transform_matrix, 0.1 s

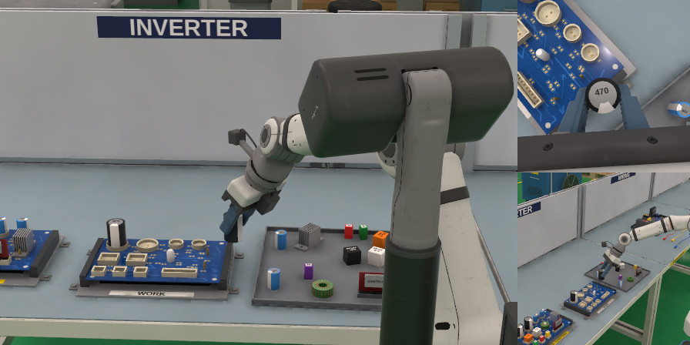R 624 329 893, 34 40 -85, 76 -65 0, 33. Camera -789 309 1578, 92 -2 -38, -2 -100 0
matrix: 0.559 0.756 0.340 0.624 0.644 -0.655 0.396 0.329 0.522 -0.003 -0.853 0.893; gripper: 0.033

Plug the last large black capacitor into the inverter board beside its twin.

matrix: 0.663 0.631 0.404 0.630 0.537 -0.776 0.331 0.352 0.522 -0.003 -0.853 0.895; gripper: 0.000
